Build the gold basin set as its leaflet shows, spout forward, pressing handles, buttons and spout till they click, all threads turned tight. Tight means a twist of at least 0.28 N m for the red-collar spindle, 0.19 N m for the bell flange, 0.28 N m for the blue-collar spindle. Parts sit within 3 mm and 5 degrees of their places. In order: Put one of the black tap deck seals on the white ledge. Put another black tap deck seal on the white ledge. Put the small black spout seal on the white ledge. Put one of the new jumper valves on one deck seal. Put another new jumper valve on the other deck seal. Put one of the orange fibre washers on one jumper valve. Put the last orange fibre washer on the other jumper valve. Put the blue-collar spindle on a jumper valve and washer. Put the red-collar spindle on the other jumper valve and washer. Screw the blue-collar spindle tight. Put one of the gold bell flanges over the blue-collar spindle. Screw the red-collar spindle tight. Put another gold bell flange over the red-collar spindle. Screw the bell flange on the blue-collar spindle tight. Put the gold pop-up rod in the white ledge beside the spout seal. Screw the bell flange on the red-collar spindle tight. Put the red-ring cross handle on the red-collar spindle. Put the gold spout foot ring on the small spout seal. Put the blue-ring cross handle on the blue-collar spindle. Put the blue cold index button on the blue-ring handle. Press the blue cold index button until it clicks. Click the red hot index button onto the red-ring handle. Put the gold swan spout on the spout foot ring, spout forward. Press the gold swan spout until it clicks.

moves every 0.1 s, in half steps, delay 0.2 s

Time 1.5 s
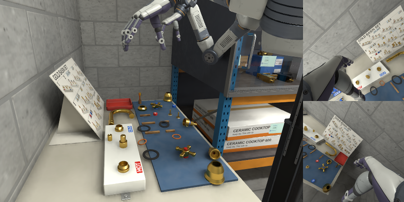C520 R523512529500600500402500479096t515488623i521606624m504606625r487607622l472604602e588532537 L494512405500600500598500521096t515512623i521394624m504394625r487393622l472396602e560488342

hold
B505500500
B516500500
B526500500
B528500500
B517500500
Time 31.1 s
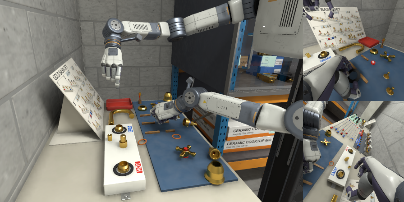C520 R467550432500600501513501401040t515509617i515585617m506543575r490540566l478539560e528500500 L513590443502584555599506488025t516481607i516425608m506456570r490460562l479460557e594549354

L440462417491500498500
L437468414491500498500
L437476414491500498500
L436482413490500499500
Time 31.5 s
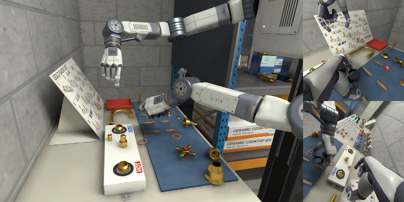C520 R467550432500600501513501401040t515509617i515585617m506543575r490540566l478539560e528500500 L503581428503586550599504488025t516481607i516426608m506456570r490460562l479460557e586542343

L436488413490500499500
L436494410490500499500
L439504413491500498500
L440512414
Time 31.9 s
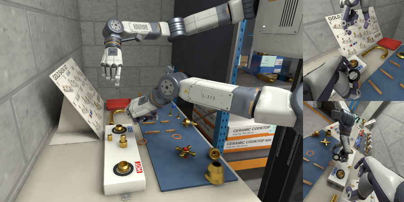C520 R467550432500600501513501401040t515509617i515585617m506543575r490540566l478539560e528500500 L490577410504589545599502488025t516481607i516426608m506456570r490460562l479460557e580534336

L449522431496500499500
L462526447
L479518473497500500500
hold
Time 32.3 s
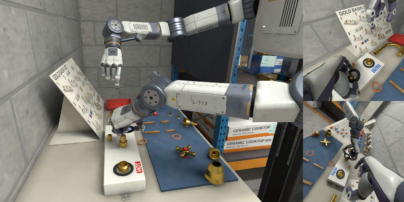C520 R467550432500600501513501401040t515509617i515585617m506543575r490540566l478539560e528500500 L479581394505591541599500488025t516481607i516426608m506456570r490460562l479460557e575528333

hold
hold
hold
hold
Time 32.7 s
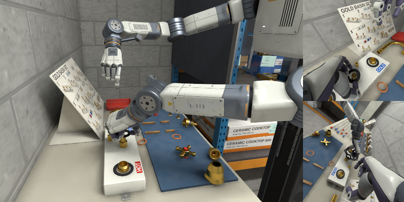C520 R467550432500600501513501401040t515509617i515585617m506543575r490540566l478539560e528500500 L478582392505591541599500488025t516481607i516426608m506456570r490460562l479460557e573527334

L497504500499500501500
L493506502
L495514503
L497522500e497500506
L500528500
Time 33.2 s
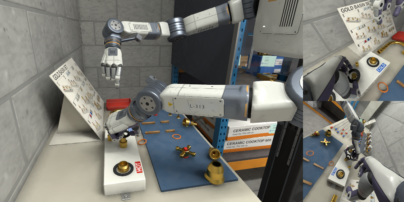C520 R467550432500600501513501401040t515509617i515585617m506543575r490540566l478539560e528500500 L477583392504592540599501488025t516481607i516426608m506456570r490460562l479460557e573527335

L500524500
L501520501
L500516500
L499510499
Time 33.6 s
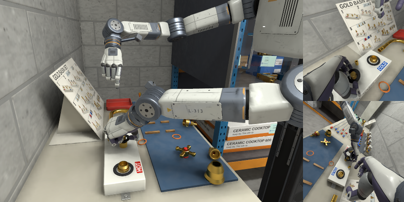C520 R467550432500600501513501401040t515509617i515585617m506543575r490540566l478539560e528500500 L477587392504592540599501488025t516481607i516425608m506456570r490460562l479460557e573528336

L500506500
L500504500
hold
hold
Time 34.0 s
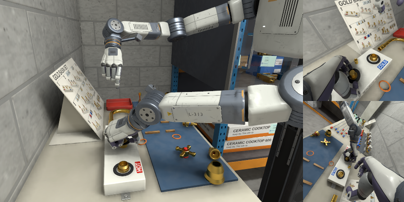C520 R467550432500600501513501401040t515509617i515585617m506543575r490540566l478539560e528500500 L477589392504592540599501488025t516481607i516425608m506456570r490460562l479460557e573528337

Lt501495499i501506499
Lt501490498i502511497m500500498r500499498l500500498
Lt501485496i502515495m500500497r500500497
L500504500500500500500m500500497l500500498
L500506500m500500497r499500497l500499498
L500510500m500500497l500499498
L500514500m500500497r500499498l500499498
L500518500
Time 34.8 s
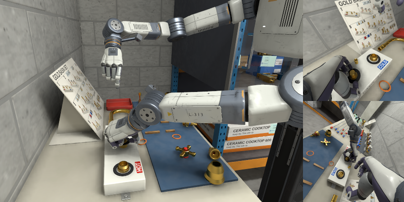C520 R467550432500600501513501401040t515509617i515585617m506543575r490540566l478539560e528500500 L477589392504592540599501487025t516481607i516425608m506456567r490460559l479460554e573528337

L500524500m500499498r500499498l500499498
L501532501
L501538501
L501544501r500498499
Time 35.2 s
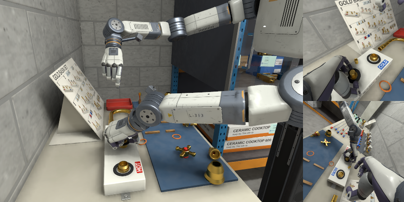C520 R468550432500600501513501401040t515509617i515585617m506543575r490540566l478539560e528500500 L477590392503591540599502488026t518481607i516425607m506456564r490459557l478459552e573528338

L501544499
L503544500
L501540501
L501538501
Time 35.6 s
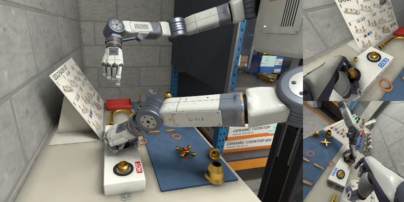C520 R468550432500600501513501401040t515509617i515585617m506543575r490540566l478539560e528500500 L476593392503591540599502488026t519481606i516425607m506455563r490457555l478458551e573529340

L501530501
L501518501t499488498i502512497
L501510501t500496499i501504499
L501502501t500501500i500499500
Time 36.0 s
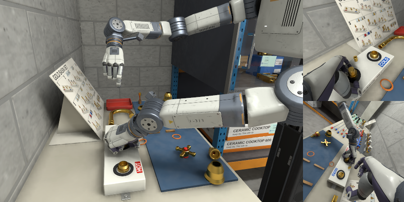C520 R468549432499600501513501401040t515509617i515585617m506543575r490540566l478539560e528500500 L476594392503591541599502488026t519481606i516425607m506455563r490457555l478458551e572529341

L501500501t499503501i499497500
L501498501
hold
Lt500502501i500499500
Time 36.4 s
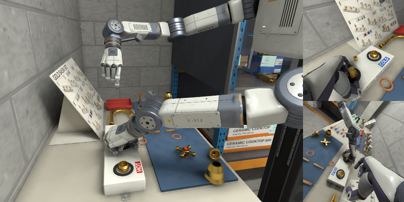C520 R467550432500600501513501401040t515509617i515585617m506543575r490540566l478539560e528500500 L477594392504592540599501488029t519483607i516424607m506455563r490457555l478458551e573530340

hold
hold
L504470504
L512442513t497496499i500505501m500501511r500503511l501503509
L534442543499502501500t498488499i501511501e513496471
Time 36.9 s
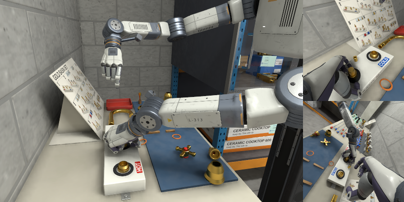C520 R467550432500600501513501401040t515509617i515585617m506543575r490540566l478539560e528500500 L477594392504592540599501488031t519485608i516422607m506455563r490457555l478458551e573530340

L559472575494502500500i501511501
L576494598490504502500t501491499i501505500
L576498601487506502500t500501499i500501499
L576502598486508504500t500500498i501505497m500500499r500500498l500500498
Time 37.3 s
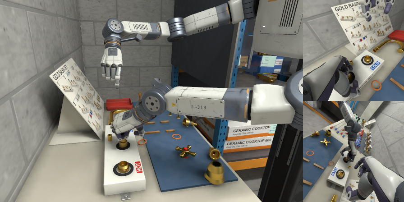C520 R467550432500600501513501401040t515509617i515585617m506543575r490540566l478539560e528500500 L483585399504592538599501487017t517476607i517431608m506456573r490460566l479461559e575530335

L575502596483508504500t500501500i500502500m500500501r499500500l501500500
L578506599480508504500t500498501r500501500l501500500
L576504598479510503500t500499500i500501500m500500501r500500501l500500501e502522555
L578506599478510504500t500493498i501507497m500500497r500500498l500499498e499518561
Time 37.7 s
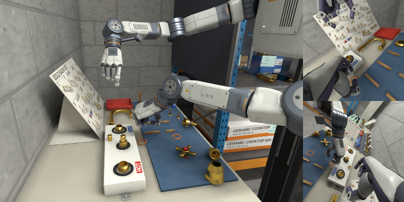C520 R467550432500600501513501401040t515509617i515585617m506543575r490540566l478539560e528500500 L498585419503596529598502482013t517474606i518435606m506456573r490460565l479461559e579536341

L576508598478510504500t500498499i500502499m500500499r500499500l500499500e498516568
L578510599480510504500t500499500i499498501m500500501l500500501e503518575
L575510596482510502500t500502501r500500501e504516579
L578514599485508502500e494506578
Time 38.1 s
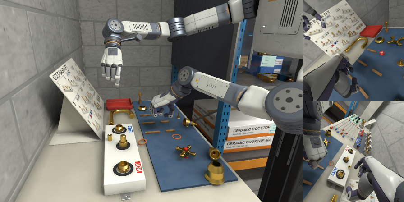C520 R467550432500600501513501401040t515509617i515585617m506543575r490540566l478539560e528500500 L513587438502599514597501476007t517470605i518439606m507456572r490460565l479460558e579540353

L576516595486506504500e476486572
L565518580489504503500e472480561
L549518562493504502500e487488553
L527514535
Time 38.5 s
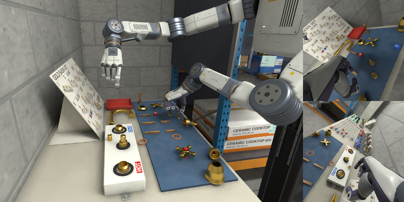C520 R467550432500600501513501401040t515509617i515585617m506543575r490540566l478539560e528500500 L529589459500600502595501470011t517472606i517435608m506456575r490460566l479461560e576540371

L512506513
hold
hold
hold
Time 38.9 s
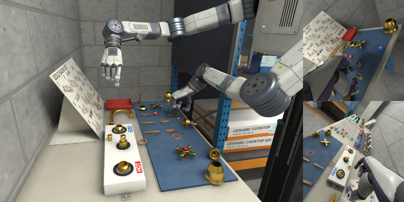C520 R467550432500600501513501401040t515509617i515585617m506543575r490540566l478539560e528500500 L534592465500600500595500469011t517472606i517435608m506456575r490460566l479461560e576540376

R514512526500498500500t501509491i502488490 L496500502
R531522552500494500500t502512490 L493500505
R547534580499488499500i501490492
R554536589499484499500t501507496i501493498
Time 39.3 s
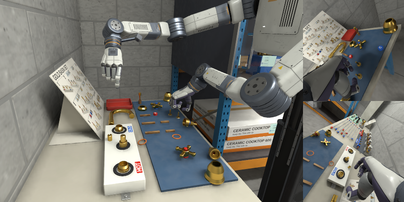C520 R468551433500600501514501401036t515511615i515581615m506543575r490540566l478539560e528501501 L534592465500600500595500469011t517472606i517435608m506456575r490460566l479461560e576540376

R559542596500480500500t501509499e546514581
R559540593500478500500i501495500e544506574
R557542592500476500500t499497500i500499500m500500499e545506567
R556540590500476497500t499498499i500497499m500500497r500500497l501500498e546504560
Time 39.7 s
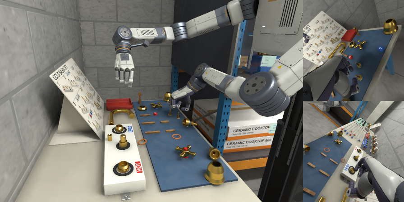C520 R478558450500600500523500403018t517524606i517569608m506543575r490540566l478539560e536505517 L533592466500600500595500469011t517472606i517435608m506456575r490460566l479461560e576540376

R557542592501478499500t500500499i500499500m500501500r499500500l501500500 L500500500
R556538590501480499500t501503500m500500501r500500501
R550534579500484500500t501503501l500500501
R539526562499490499500t500501500i500497499m500500499r500500499
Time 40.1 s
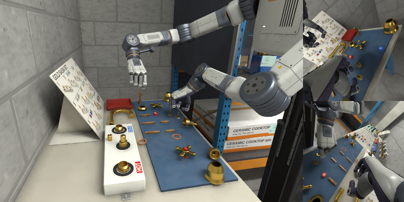C520 R489566468500600500538500408015t517525606i517566607m506543573r490540564l479539559e545505529 L533592466500600500595500469011t517472606i517435608m506456575r490460566l479461560e576540376

R522516536t500502500i500499500m499500500r499500500
R508508515i500498499m500500499r500500499l500500499
Ri500501500m500500501r500500501l501500500
R499500499l501500500
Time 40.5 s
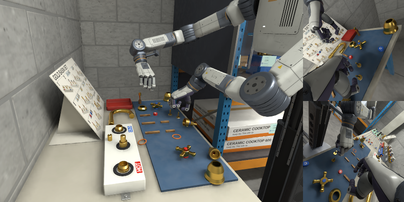C520 R497571481500600500545500411012t517528606i518564607m506543573r490540565l479539560e552505537 L533591466500600500595500469011t517472606i517435608m506456575r490460566l479461560e576540376

Ri500501501
hold
hold
R500498500
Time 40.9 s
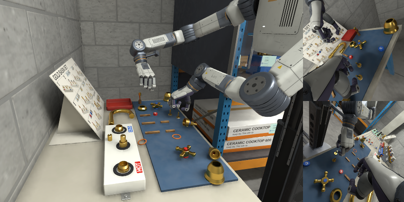C520 R497571481500600500545500411011t517529606i518565608m506543574r490540566l479539559e552505537 L533592466500600500595500469011t517472606i517435608m506456575r490460566l479461560e576540376

hold
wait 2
L500514500
L499526501
L501532501
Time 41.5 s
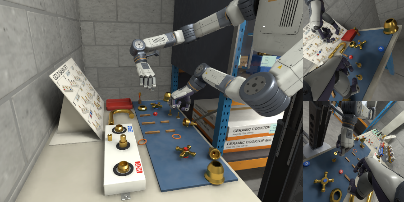C520 R497571481500600500545500411011t517529606i518565608m506543574r490540566l479539559e552505537 L533592466500600500595500469011t517472606i517435608m506456575r490460566l479461560e576540376

L501524501t500495500i500505500
L501516501
L500510500
L500506500i500505500
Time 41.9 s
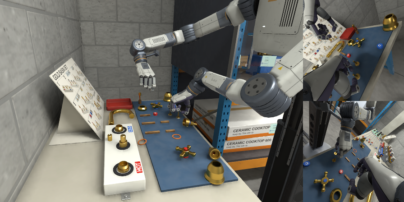C520 R497571481500600500545500411011t517529606i518565608m506543574r490540566l479539559e552505537 L533597466500600500595500469008t517470606i518437608m506456575r490460566l479461560e578541377

Lt500499500i500505500
Lt500498500
Lt500497500i500505500
Lt500497500i500505500
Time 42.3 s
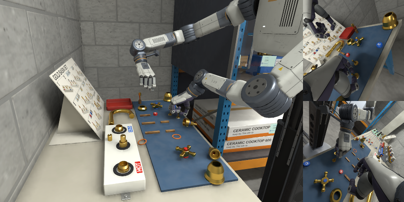C520 R497571481500600500545500411011t517529606i518565608m506543574r490540566l479539559e552505537 L533598466500600500595500469002t517466606i518442608m507456575r490460566l479461560e578541377

Lt500497500i500505500
Lt500501500i500501499
Lt501498498i501503497m500500498r500500498l500500498
Lm500500497r500500497l501500497
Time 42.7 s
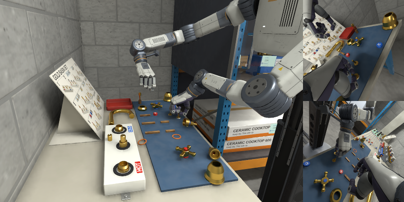C520 R497571481500600500545500411011t517529606i518565608m506543574r490540566l479539559e552505537 L533598466500600500595500469000t517464607i519446609m507457575r490460566l479461560e578541377

Lt501496499i501503499m500500497
Lt500497499m500500497r500500497l501499497
R511508497 L495486493m500500497r500500497
R532524491 L490462481m500500497l500500498
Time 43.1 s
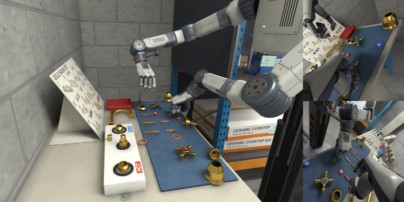C520 R497571481500600500545500411011t517529606i518565608m506543574r490540566l479539559e552505537 L533598466500600500595500469000t518464606i519447608m507456572r490460563l479461557e578541377

R556542486 L476448457m500500497r500499498l500500498
R574554478 L462456428e475482432
R582560474 L451468405e474478415
R583562473 L445476394
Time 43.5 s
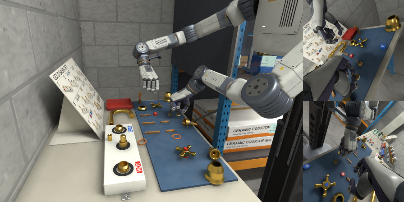C520 R504577479500600500545500411011t517529606i518565608m506543574r490540566l479539559e556507540 L530591460500600500595500469000t517464606i520447608m507456568r490459560l479460554e575539369

R578558476e526508516 L443482393
R564548482 L443486395
R546532488 L445488397
L445488397
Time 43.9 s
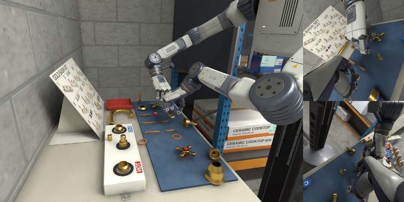C520 R520588475500600500545500411011t517529606i518565608m506543574r490540566l479539559e562509544 L520586440500600500595500469000t517464606i520447608m507456567r490459560l479460554e573535352

R504504498 L446492395e500466425
L443492393e500462431
L445494394e504462436
L445494394
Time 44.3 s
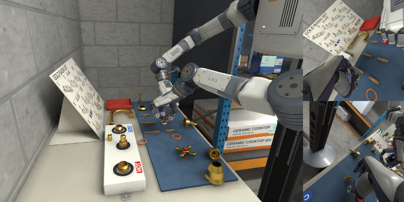C520 R524591474500600500545500411011t517529606i518565608m506543574r490540566l479539559e563509544 L511584422500600500595500469000t517464606i520447608m507456567r490459560l479460554e573531340

L445494397
L446496395
L443496393
L443498393
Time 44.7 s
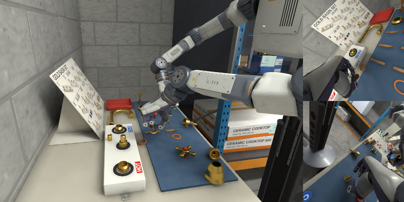C520 R524591473500600500545500411011t517529606i518565608m506543574r490540566l479539559e563509544 L500583401500600500595500469000t517464606i520447608m507456567r490459560l479460554e575524328

L443500395
L446502395e496468475
L449504404e492472482
L457506416
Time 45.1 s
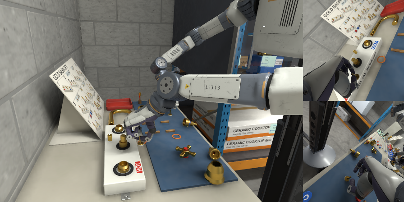C520 R524591473500600500545500411011t517529606i518565608m506543574r490540566l479539559e563509544 L488583377500600500595500469000t517464606i520447608m507456567r490459560l479460554e575516320

L470506444
L484504473
hold
hold
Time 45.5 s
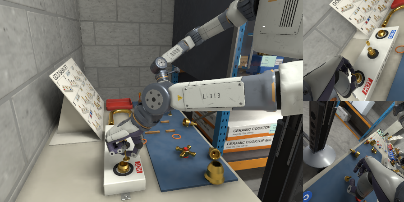C520 R524591473500600500545500411011t517529606i518565608m506543574r490540566l479539559e563509544 L481584362500600500595500469000t517464606i520447608m507456567r490459560l479460554e574513319

hold
hold
hold
R499502501 L500500500503500508500
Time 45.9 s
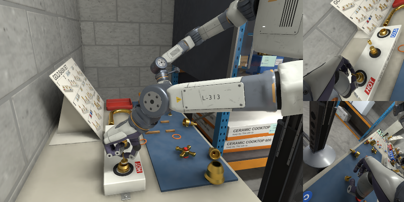C520 R524591474500600500545500411011t517529606i518565608m506543574r490540566l479539559e563509544 L480584362500600500595500469000t517464606i520447608m507456567r490459560l479460554e574513319

R499508501 L499498501507500517500t502498499i500503498m500499499r500499499l500499500
R499518501 L500500500510500519500
R500526500 L500500500508500518500
R501526499 L499500499506500514500
R500520500t500505500i500495500 L499500501505500510500
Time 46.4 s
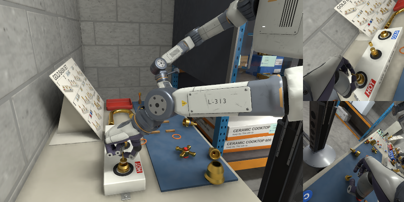C520 R523594474500600500545500411011t517529606i518565608m506543574r490540566l479539559e563511543 L480584363490599505595511469000t519464606i519447608m507455566r490458559l478459554e578516316

R500514500 L499500499503500505500
R500510500i500495500
Ri501495500
Rt500501500i501495500
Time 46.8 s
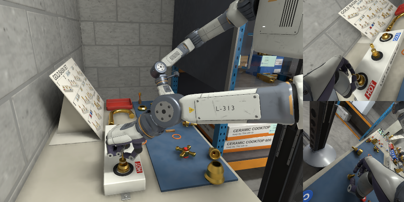C520 R524597474500600500545500411006t517532606i518562608m506543574r490540566l479539559e563512542 L479584363484598507594517470000t519464606i519447608m507455566r490458559l478459554e580517316

Rt500501500i501495500
Rt500503500i500495500
Rt500503500i500495500
Rt500503500i500496499
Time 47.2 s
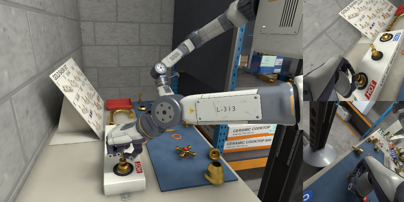C520 R524598474500600500545500411001t517534606i519557608m506543574r490540566l479539559e563513542 L479584363484598507594518470000t519464606i519447608m507455566r490458559l478459554e580517316

Rt500500499i500498498
Rt501502498i501497497m500500497r500500498l500500498
Rr500500497
Rt501503499i501497499m500500497l500500497
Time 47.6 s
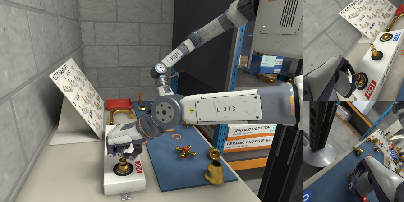C520 R524598474500600500545500411000t517535607i519554608m506543574r490540566l479539559e563513542 L479584363484598507594518470000t519464606i519447608m507455566r490458559l478459554e580517316

Rt500503499m500500497r500500497 Lt499498499
R497486497500502500500i500497499m500500497r500500497l500500498 L500502500497500495500
R490462491500506500500m500500497l500500498 L499504501491500486500
R472446475500514500500 L499508501489500482500
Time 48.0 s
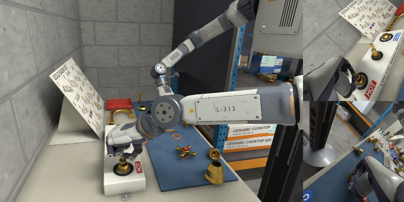C520 R524598474500600500545500411000t518536606i520553608m506543571r490540563l479539557e563513542 L479584363484598507594518470000t519464606i519447608m507455566r490458559l478459554e580517316

R451450456500522500500m500501498r500501498l500501498 L499514501
R436464440500528500500 L499518499
R428472430500534500500 L499516499
R428480430500538500500 L499512499
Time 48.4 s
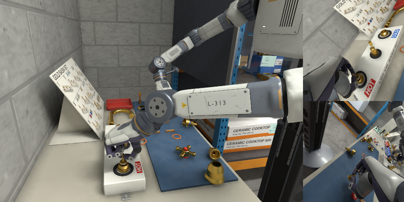C520 R519590469500600500538500407000t518536606i519553608m507544567r490540560l479540555e561511542 L480585363493600502595508469000t518464606i519447608m507455566r490458559l478459554e576516318

R428484430500540500500e461510457 L500510500
R427486432500540500500e461508454 Li500502499
R428488430500542500500e460508451 Lt500500501i500501500
R427490429500544503500 Lt500502500i500498500
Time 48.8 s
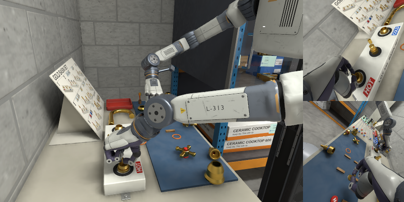C520 R505585455501600500514500401000t518536606i519553608m507545567r490541559l478540554e553514533 L479588362493600502595507469000t518464606i519447608m507455566r490458559l478459554e576517319

R428492430500542503500 L501500499t500505500i500496500
R425494430499542501500 Lt500508500i499489499m500500502r500501502l500500501
R425496430500540500500 Lm500502504r500500502l500500502
R427498432500538500500 Lt500501500i499494500m500501505r500500502l500500503
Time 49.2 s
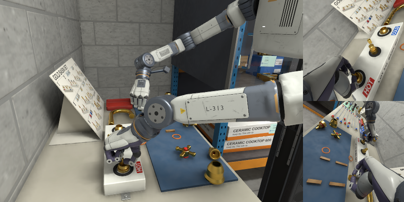C520 R489583440500600500481500402000t518536606i519553608m507545567r490541559l478540554e544516519 L479588362493600502595508469003t518467606i519444608m507455566r490458559l478459554e576517319

R428500430501536501500 Lm500500505r500500502l500500502
R436504437501534501500 Ll500500502
R446506446500530503500 Lm500500503r500500502
R463508467499522501500 Lr500500502
